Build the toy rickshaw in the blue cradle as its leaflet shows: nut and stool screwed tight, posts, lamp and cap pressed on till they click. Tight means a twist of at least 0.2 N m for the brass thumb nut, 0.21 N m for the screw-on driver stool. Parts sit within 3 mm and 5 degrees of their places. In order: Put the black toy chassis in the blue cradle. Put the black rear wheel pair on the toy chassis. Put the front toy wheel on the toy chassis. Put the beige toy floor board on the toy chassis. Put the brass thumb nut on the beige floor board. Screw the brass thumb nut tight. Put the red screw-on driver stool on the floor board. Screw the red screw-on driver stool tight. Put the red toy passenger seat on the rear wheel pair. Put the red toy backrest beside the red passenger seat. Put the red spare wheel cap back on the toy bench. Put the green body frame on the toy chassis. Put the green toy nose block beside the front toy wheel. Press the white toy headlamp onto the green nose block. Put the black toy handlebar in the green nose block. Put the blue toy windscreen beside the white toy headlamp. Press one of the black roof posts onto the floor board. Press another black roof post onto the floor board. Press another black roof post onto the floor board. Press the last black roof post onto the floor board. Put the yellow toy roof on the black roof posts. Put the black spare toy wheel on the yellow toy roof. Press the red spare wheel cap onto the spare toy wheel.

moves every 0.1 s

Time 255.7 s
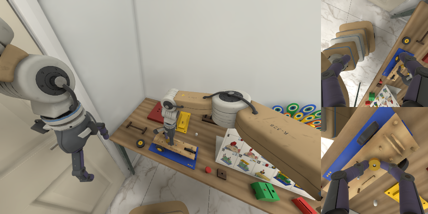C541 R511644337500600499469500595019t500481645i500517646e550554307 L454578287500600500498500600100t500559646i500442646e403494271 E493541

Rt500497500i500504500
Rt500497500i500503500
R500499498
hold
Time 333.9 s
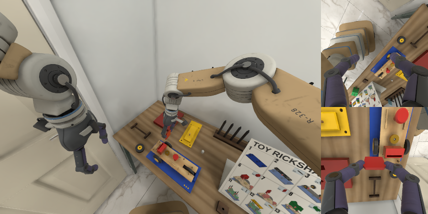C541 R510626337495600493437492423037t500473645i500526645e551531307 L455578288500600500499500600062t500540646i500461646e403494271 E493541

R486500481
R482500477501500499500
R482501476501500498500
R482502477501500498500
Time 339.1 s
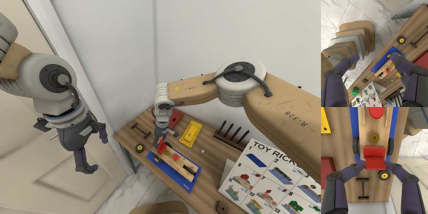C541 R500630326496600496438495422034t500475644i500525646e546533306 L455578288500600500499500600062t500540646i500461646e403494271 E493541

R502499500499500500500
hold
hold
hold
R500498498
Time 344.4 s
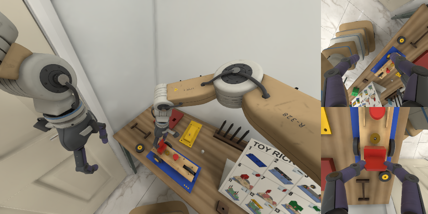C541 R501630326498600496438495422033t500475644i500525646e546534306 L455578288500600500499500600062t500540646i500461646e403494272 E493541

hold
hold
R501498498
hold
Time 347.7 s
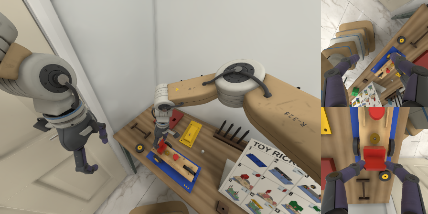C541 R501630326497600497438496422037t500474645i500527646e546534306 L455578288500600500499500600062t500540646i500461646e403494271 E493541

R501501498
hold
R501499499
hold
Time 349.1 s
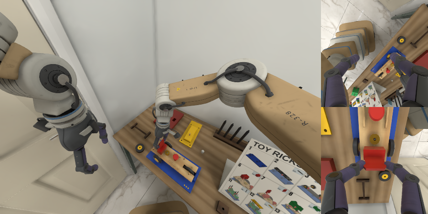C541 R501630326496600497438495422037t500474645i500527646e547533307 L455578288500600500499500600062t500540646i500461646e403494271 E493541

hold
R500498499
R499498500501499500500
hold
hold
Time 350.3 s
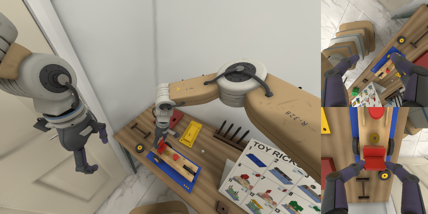C541 R500630326496600497438495422037t500474645i500527646e547534307 L455578288500600500499500600062t500540646i500461646e403494271 E493541

R502498499501499499500
hold
hold
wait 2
R500499498
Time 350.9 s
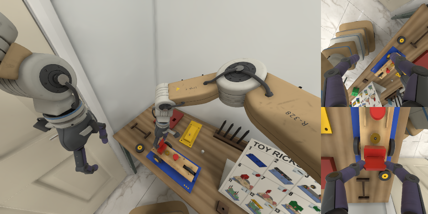C541 R501630326497600498438496421037t500474645i500527646e547533307 L455578288500600500499500600062t500540646i500461646e403494271 E493541

hold
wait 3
R501499499
R501500499
R501501499
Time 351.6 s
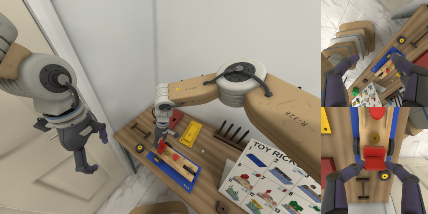C541 R500630326497600497438496421037t500474645i500527646e547533307 L455578288500600500499500600062t500540646i500461646e403494271 E493541

R501501499
R501501499
R501501499
R501502499
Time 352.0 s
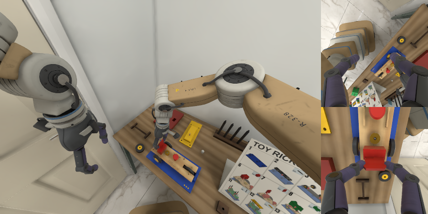C541 R500631326497600497438496421037t500474645i500527646e547534307 L455578288500600500499500600062t500540646i500461646e403494271 E493541

R501503499
R501504499
R501504498
R501504498
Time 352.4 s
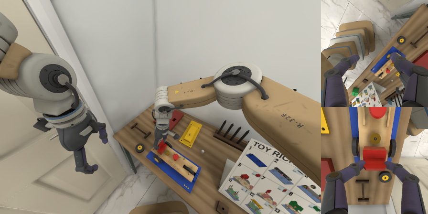C541 R500633326497600497438496421037t500474645i500527646e546536307 L455578288500600500499500600062t500540646i500461646e403494271 E493541

R501503499
R501502499500501501500
hold
R501498499500500500500
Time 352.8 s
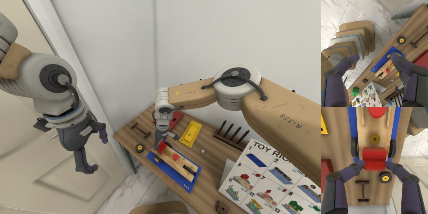C541 R500634326496600497438495422037t500474645i500527646e547537307 L455578288500600500499500600062t500540646i500461646e403494272 E493541

hold
R501499499
hold
hold
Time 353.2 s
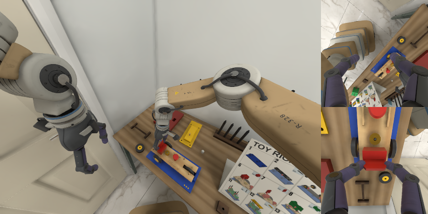C541 R500634326496600497438496422037t500474645i500527646e546536307 L455578288500600500499500600062t500540646i500461646e403494271 E493541

hold
Rt500521493i500465485 L498502500500494500500i500499500
Rt500505499i500491498 L495506502500486500500t500502500i500498500
Rt500499500i500501500 L490511504500475500500
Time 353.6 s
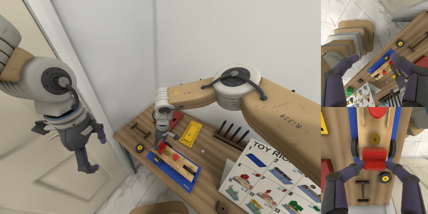C541 R500634326496600497438496422039t500473645i500528647e546536307 L453580289500600500486500599064t500541646i500460646e402495272 E493541

R501498499t500497500i500503500 L486515507500467500500t500503500i500497500
R501494499t500494500i500507500 L482518508500460500500
R501489499t500486501i500512500 L481519508500457500500t500503500i500497500e488512503
R503480497500499500500t500489501 L481520508500456500500e489511502
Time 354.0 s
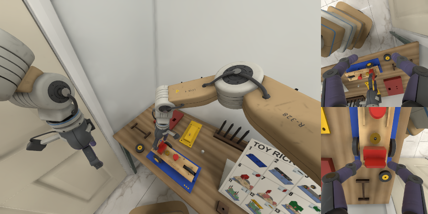C541 R501631326496600497438496422058t500463646i500537647e547535307 L446588292500600500435501576070t500544646i500457646e397501274 E493541

R506472493500496500500i500506500 L482519508500457501500t500503500i500497500e489513503
R511463487500491500500t500499500 L482520509500456501500e489517505
R518459481500486500500 L482519509501457500500t500503500i500497500e488517503
R523456475501481500500 L482520509501456500500
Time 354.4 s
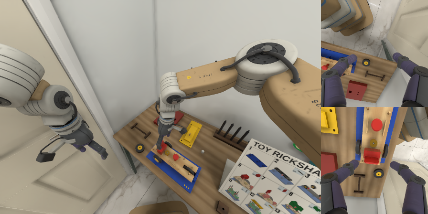C541 R506616320496600498450496413064t500459646i500540647e554524306 L438596297500600500403500523075t500547646i500455647e392507275 E493541

R527455471501478499500 L482519508501457500500t500503500i500497500
R528454469500476499500 L482519508500457501500
R528455469500476499500 L481519509500457501500t500503500i500496500
R528454469500476498500 L481520509500456500500i500497500
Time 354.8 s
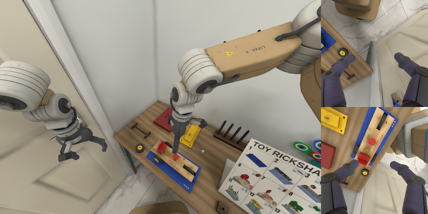C541 R516598308498600500481499402064t500459646i500540647e567509302 L430605301500600499407500462081t500550646i500452647e387515276 E493541

R527455469500477498500e527466479 L482519508501457500500t500503500i500497500e490516500
R527456470500477498500e528468477 L481520508501457501500i500498500e492515500
R525460472500479499500e526474477 L482519509501458501500t500502500i500497500e493515500
R520468478499483499500 L482519509501458500500e493517500
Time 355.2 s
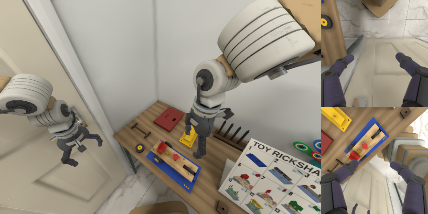C541 R526581297499600501512501401064t500459646i500540647e579496293 L422614305500600499446499416087t500552646i500449647e383521276 E493541

R513479486499489499500 L484517508501462500500t500502500i500498500
R507488492499494499500 L486513506501470500500
R503495496499498499500 L491508503500480500500
L496503501500490500500
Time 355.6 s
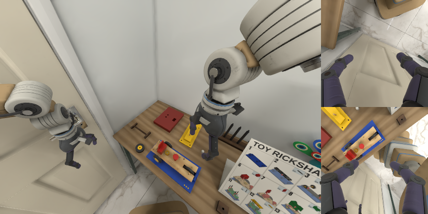C541 R529577294500600500519500402064t500459646i500540647e583493289 L417619308500600499482499402089t500554646i500448647e381527275 E493541

hold
hold
hold
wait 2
L503499499
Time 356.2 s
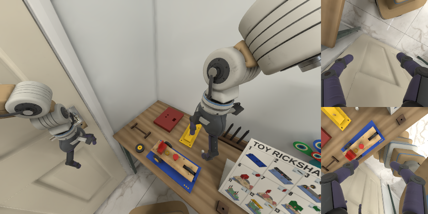C541 R529577294500600500519500402064t500459646i500540647e583493289 L417619308500600499482499402089t500554646i500448647e380527275 E493541

hold
hold
hold
hold
B498495495
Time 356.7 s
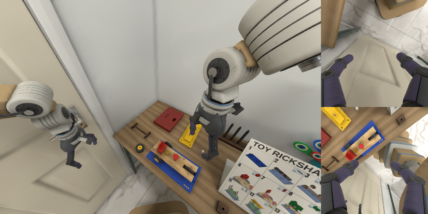C541 R529577294500600500519500402064t500459646i500540647e583493289 L417619308500600499482499402089t500554646i500448647e381527276 E493541

B496485486
B492474475
R505500499 B489464465
B486455457
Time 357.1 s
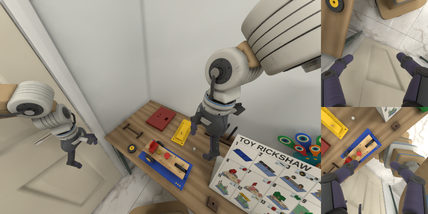C541 R530578294500600500519500402064t500459646i500540647e585493289 L418619307500600499482499402089t500554646i500448647e382527276 E493541

B483447449
B481443444
L500498498 B479440441
B479438440
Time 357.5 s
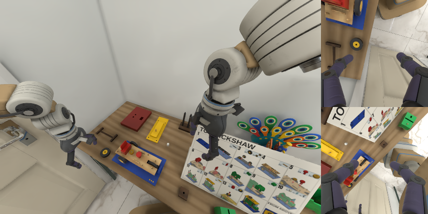C541 R529578294500600500519500402064t500459646i500540647e583493289 L417619307500600499482499402089t500554646i500448647e381527275 E493541

B479438440
B480442443
B482445447
B485453455
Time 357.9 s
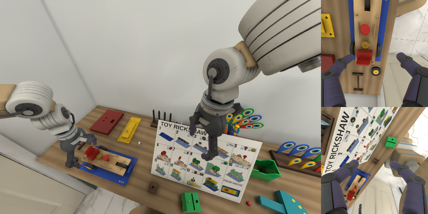C541 R529578294500600500519500402064t500459646i500540647e582493289 L417619307500600499482499402089t500554646i500448647e380527275 E493541

B488462463
B490471472
B494482483
hold
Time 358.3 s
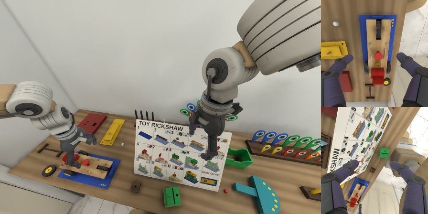C541 R528578294500600500519500402064t500459646i500540647e581493289 L417619308500600499482499402089t500554646i500448647e379527276 E493541

B500498498
B500499499
B499498498
B499497497
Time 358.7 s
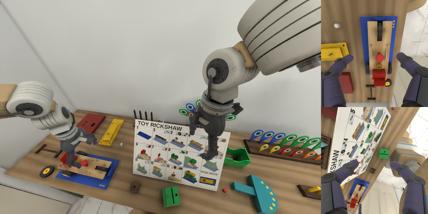C541 R529578294500600499519499402064t500459646i500540647e583493289 L418619307500600499482499402089t500554646i500448647e381527275 E493541

B499496496
B499495495
B498494494
B498493493
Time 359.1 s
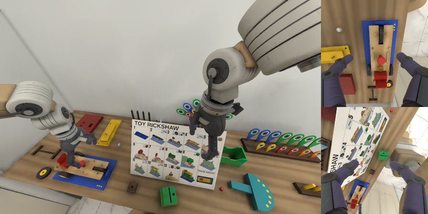C541 R529578294500600500519500402064t500459646i500540647e583493289 L417619308500600499482499402089t500554646i500448647e381527275 E493541

B498492492
B497491491
B497490491
B497490491
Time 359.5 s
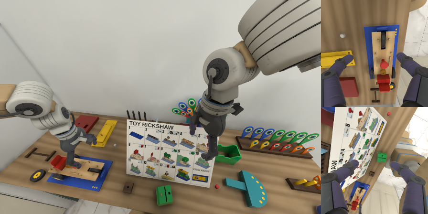C541 R529578294500600500519500402064t500459646i500540647e583493289 L417619308500600499482499402089t500554646i500448647e381527276 E493541

B497490490
B497489489
B497489490
B497489490
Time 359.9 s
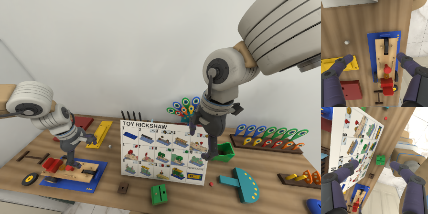C541 R529578294500600500519500402064t500459646i500540647e583493289 L417619308500600499482499402089t500554646i500448647e381527276 E493541

B497489490
B497489489
B497489489
B497490490
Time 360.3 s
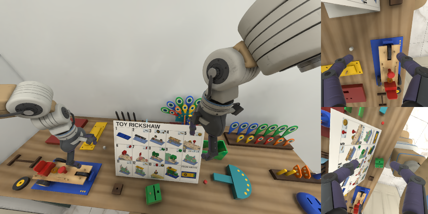C541 R529578294500600500519500402064t500459646i500540647e583493289 L417619308500600499482499402089t500554646i500448647e381527276 E493541

B497490491
B497491491
B497491492
B498492493
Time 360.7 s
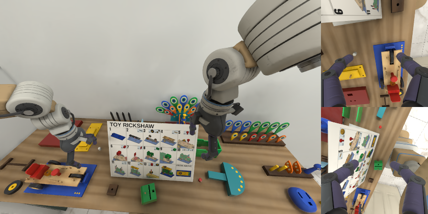C541 R529578294500600500519500402064t500459646i500540647e582493289 L417619308500600499482499402089t500554646i500448647e381527276 E493541

B498493493
B498494494
B498494495
B499495495
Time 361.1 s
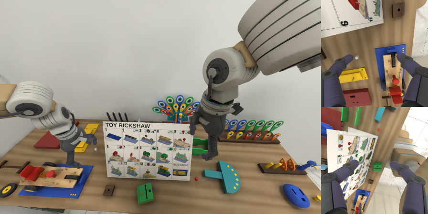C541 R529578294500600500519500402064t500459646i500540647e583493289 L417619308500600499482499402089t500554646i500448647e381527276 E493541

B499497496
B499498498
hold
hold
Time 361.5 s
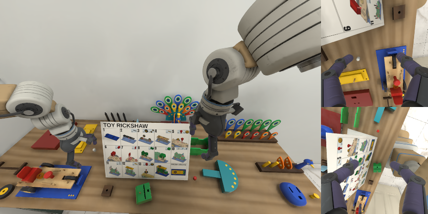C541 R529578294500600500519500402064t500459646i500540647e582493289 L417619308500600499482499402089t500554646i500448647e381527276 E493541

B500499499
hold
hold
B500499499
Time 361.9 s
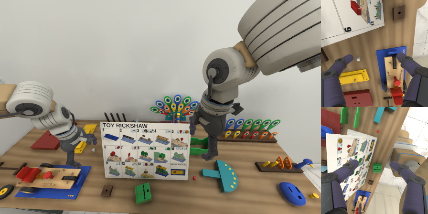C541 R529578294500600500519500402064t500459646i500540647e582493289 L417619308500600499482499402089t500554646i500448647e381527276 E493541

B500498498
B499498498
B499498498
B499497497
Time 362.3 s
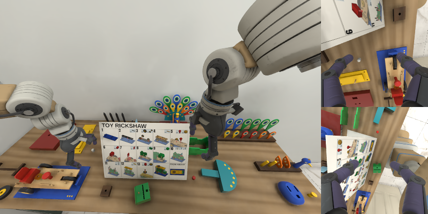C541 R529578294500600500519500402064t500459646i500540647e583493289 L417619308500600499482499402089t500554646i500448647e381527276 E493541

B499496497
B499496497
B499496496
B499496496
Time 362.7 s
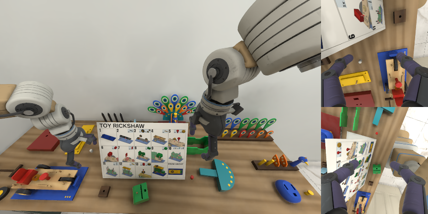C541 R529578294500600500519500402064t500459646i500540647e582493289 L417619308500600499482499402089t500554646i500448647e381527276 E493541

B499496496
B499496496
B499496495
B498495495
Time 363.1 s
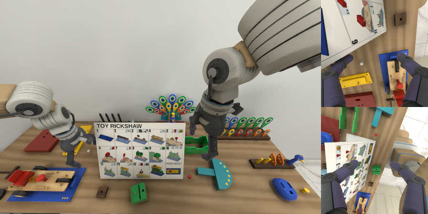C541 R529578294500600500519500402064t500459646i500540647e583493289 L417619308500600499482499402089t500554646i500448647e381527276 E493541

B498495495
B498495495
Li500499500 B499494495
B499494495
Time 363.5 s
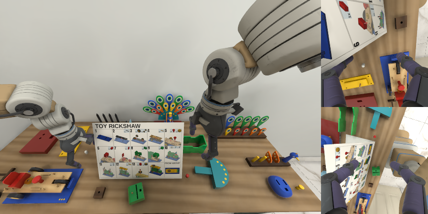C541 R529578294500600500519500402064t500459646i500540647e583493289 L417619308500600499482499402089t500554646i500448647e381527276 E493541

B499495495
B498495494
B498494494
B498494495
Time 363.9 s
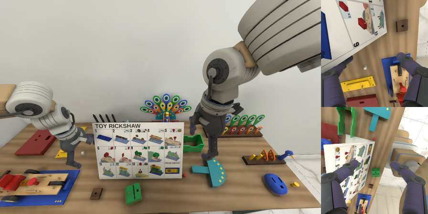C541 R529578294500600500519500402064t500459646i500540647e583493289 L417619308500600499482499402090t500554646i500447647e381527275 E493541

B499494495
B499495495
B498495495
B498495495
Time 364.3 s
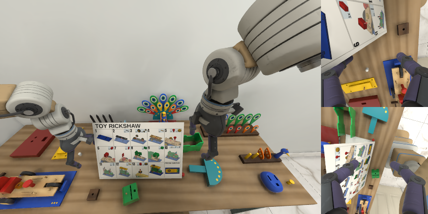C541 R529578294500600500519500402064t500459646i500540647e583493289 L417619308500600499482499402090t500554646i500447647e381527275 E493541

B498495495
Li500499500 B499495495
B499495495
B499495495
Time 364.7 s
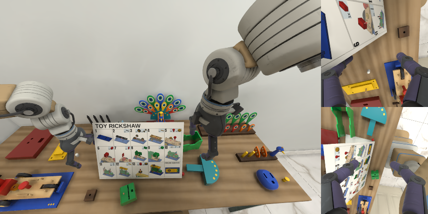C541 R529578294500600500519500402064t500459646i500540647e583493289 L417619308500600499482499402090t500554646i500447647e381527276 E493541

B498495496
B499496496
B499496496
B499496497
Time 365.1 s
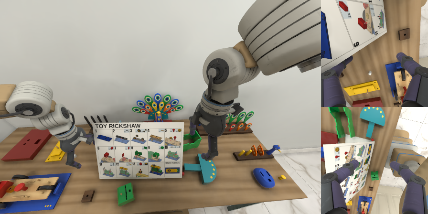C541 R529578294500600500519500402064t500459646i500540647e583493289 L417619308500600499482499402090t500554646i500447647e381527276 E493541

B499497497
B499497497
B499497497
Li500500499
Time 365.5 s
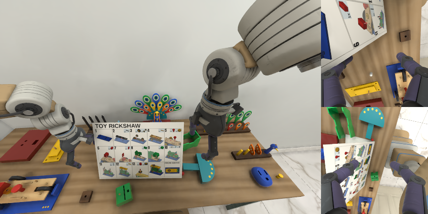C541 R529578294500600500519500402064t500459646i500540647e583493289 L417619308500600499482499402090t500554646i500447647e381527276 E493541

B500498498
hold
hold
B499499499
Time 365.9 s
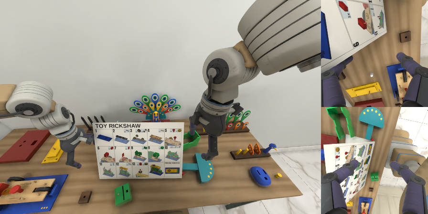C541 R529578294500600500519500402064t500459646i500540647e582493289 L417619308500600499482499402090t500554646i500447646e381527275 E493541

hold
Li500500501
Li500500501 B500499499
B499497497
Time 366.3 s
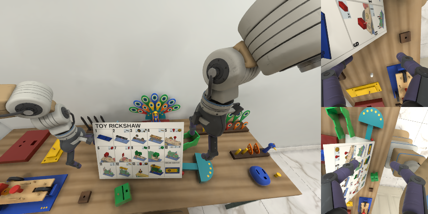C541 R529578294500600500519500402064t500459646i500540647e583493289 L417619308500600499482499402090t500554646i500447647e381527276 E493541

B499495496
B498494494
B498493493
B498492492
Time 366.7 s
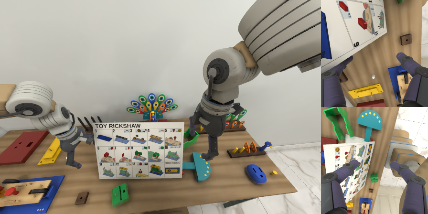C541 R529578294500600500519500402064t500459646i500540647e583493289 L417619308500600499482499402090t500554646i500447647e381527276 E493541

B497490491
B497489490
B497489490
B497490490
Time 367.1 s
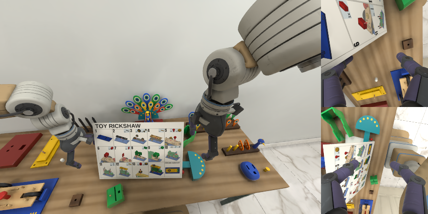C541 R529578294500600500519500402064t500459646i500540647e583493289 L417619308500600499482499402090t500554646i500447647e381527276 E493541

B497490490
B497491491
B498492492
B498493493
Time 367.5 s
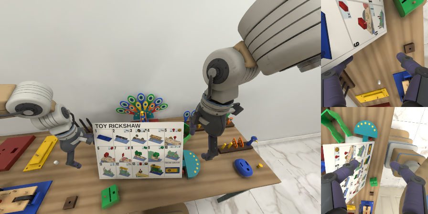C541 R529578294500600500519500402064t500459646i500540647e582493289 L417619308500600499482499402090t500554646i500447647e381527276 E493541

B498494494
B498495495
Li500499499
B500498499
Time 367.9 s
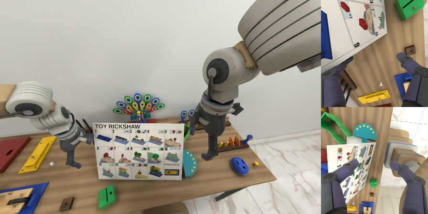C541 R529578294500600500519500402064t500459646i500540647e582493289 L417619308500600499483499402090t500554646i500447647e380527276 E493541

B500498499
B499498498
B499497496
B499494494
